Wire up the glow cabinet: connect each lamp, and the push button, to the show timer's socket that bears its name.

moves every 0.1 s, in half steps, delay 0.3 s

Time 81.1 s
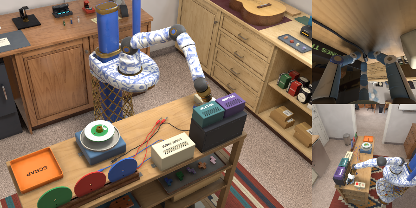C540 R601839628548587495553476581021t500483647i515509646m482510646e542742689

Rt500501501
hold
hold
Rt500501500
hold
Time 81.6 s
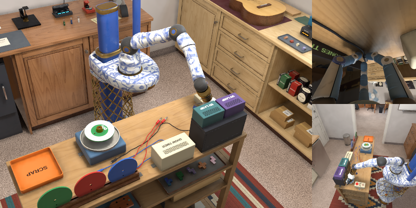C540 R601839628548587495553476581016t500485647i511506646m482510646e542742689

hold
hold
Rt500506499i497498500
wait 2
Rt500502499i498498500
Rt500502498i496497499
Rt500503498
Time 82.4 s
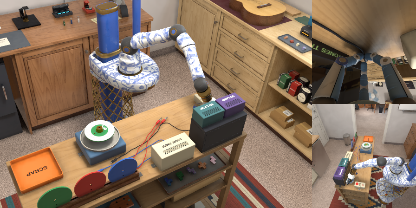C540 R601839628548587495553476581011t500491647i509505647m482510646e542742689

Ri496496499
hold
Rt500501500i498496498
R504504496
hold
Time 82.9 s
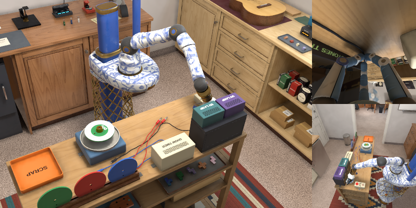C540 R601839628548587495553476581008t500493646i506504647m482510646e542742689

hold
hold
hold
R502506496
R498506494
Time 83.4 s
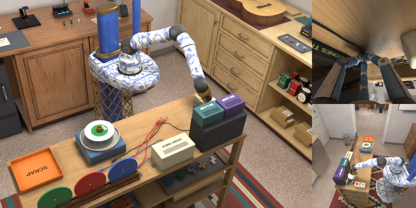C540 R601839628548587495553476581007t500493646i506503646m482510646e542742689

R492506494
R486504492
R478504492500498500500t500499500i501502500
R472504492
R466504491502498500500i501501500
